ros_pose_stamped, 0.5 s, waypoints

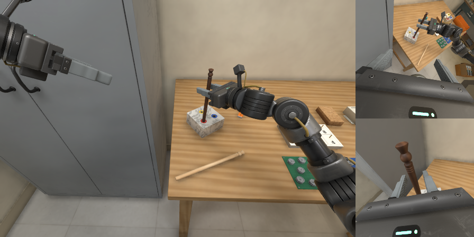R 673 28 217, 64 72 -25, 75 -67 0, 42. L 422 264 385, 55 -55 -63, -58 -79 18, 110. Camera 131 17 562, 71 15 -68, 21 -98 0
right_pose: {position: {x: 0.6728, y: 0.0278, z: 0.2169}, orientation: {x: -0.723, y: -0.324, z: -0.557, w: 0.250}}
right_gripper: {position: 0.0420}
left_pose: {position: {x: 0.4224, y: 0.2641, z: 0.3846}, orientation: {x: 0.869, y: -0.242, z: 0.377, w: 0.210}}
left_gripper: {position: 0.1100}

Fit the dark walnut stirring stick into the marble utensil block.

right_pose: {position: {x: 0.6733, y: 0.0281, z: 0.2167}, orientation: {x: -0.723, y: -0.323, z: -0.558, w: 0.249}}
right_gripper: {position: 0.0020}
left_pose: {position: {x: 0.4214, y: 0.2644, z: 0.3848}, orientation: {x: 0.869, y: -0.242, z: 0.377, w: 0.210}}
